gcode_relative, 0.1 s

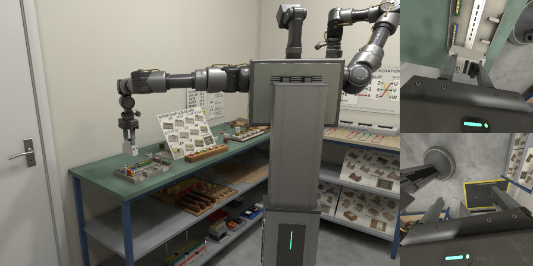R 418 -259 532, 0 0 -100, 90 -44 0, 110. L 189 781 193, 0 0 -100, -54 -84 0, 44. Base. Camera -1279 225 635, 96 12 -25, 12 -99 -1

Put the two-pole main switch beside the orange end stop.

T2 G91 G1 X-0.9 Y-0.2 Z0.0 A0.0 B0.0 C-0.2 S34.5
